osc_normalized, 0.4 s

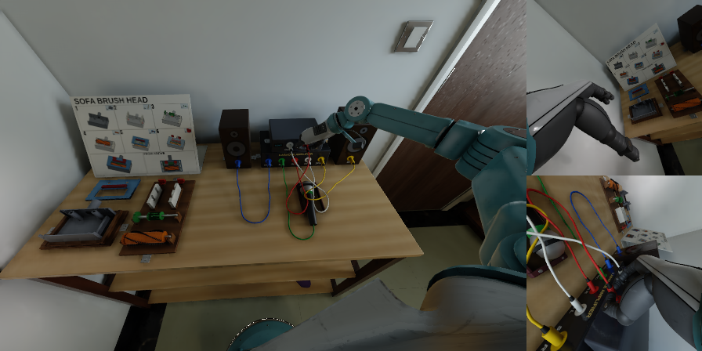R 583 -386 114, 41 -13 -90, 31 95 0, 2, tips 19 34 107, 18 57 108, 6 45 63. L 418 379 418, 0 0 -100, -100 0 0, 96, tips 15 12 123, 21 -106 124, 4 -106 125. Base. Head -23 47. Camera 162 -31 530, 63 -27 -73, -39 -92 0

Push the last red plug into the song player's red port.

[0.029, -0.011, -0.003, 0.000, 0.000, 0.000, 1.00, 0.004, 0.039, -0.024, 0.009, -0.031, -0.024, 0.000, 0.000, 0.000, 0.000, 0.000, 0.000, 0.000, 0.000, 0.000, -1.00, 0.000, 0.000, 0.000, 0.000, 0.000, 0.000, 0.000, 0.000, 0.000, 0.000, 0.000, 0.000, 0.000, 0.000]
